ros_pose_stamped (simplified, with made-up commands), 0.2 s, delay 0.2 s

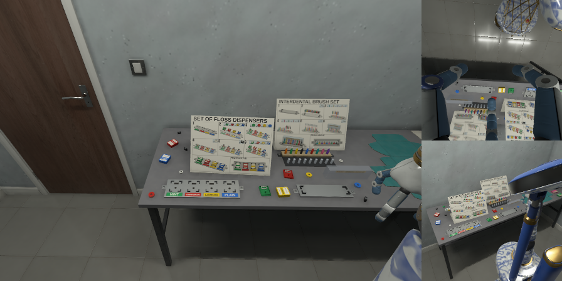R 393 -234 376, 0 0 -100, 31 95 0, 88, tips 0 -56 147, 43 25 147, -43 25 147. Base. Head 9 38. Camera 25 164 825, 77 12 -62, 15 -99 0
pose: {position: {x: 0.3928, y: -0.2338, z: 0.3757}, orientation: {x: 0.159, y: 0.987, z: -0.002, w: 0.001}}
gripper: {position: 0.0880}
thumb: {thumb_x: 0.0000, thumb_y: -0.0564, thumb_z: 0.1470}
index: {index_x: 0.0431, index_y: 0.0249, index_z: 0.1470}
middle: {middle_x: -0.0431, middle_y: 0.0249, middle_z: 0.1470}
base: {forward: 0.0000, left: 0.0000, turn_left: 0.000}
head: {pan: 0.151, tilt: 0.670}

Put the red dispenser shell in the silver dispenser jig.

pose: {position: {x: 0.3926, y: -0.2336, z: 0.3758}, orientation: {x: 0.160, y: 0.987, z: -0.002, w: 0.003}}
gripper: {position: 0.0554}
thumb: {thumb_x: 0.0000, thumb_y: -0.0419, thumb_z: 0.1470}
index: {index_x: 0.0261, index_y: 0.0154, index_z: 0.1471}
middle: {middle_x: -0.0261, middle_y: 0.0154, middle_z: 0.1471}
